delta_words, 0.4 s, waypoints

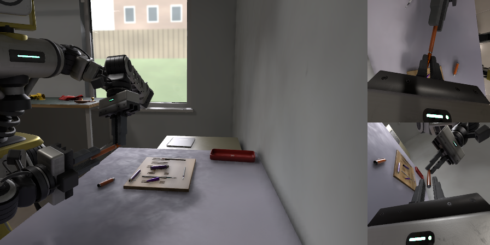R -210 194 603, 51 -10 85, 16 -97 -20, 19. L -167 177 680, 7 91 -41, -80 29 52, 8. Base. Camera 334, 0 19 98, 100 0 0

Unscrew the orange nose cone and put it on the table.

R away 1 tipaway 0 close 19 L right 0 close 8 B500500500
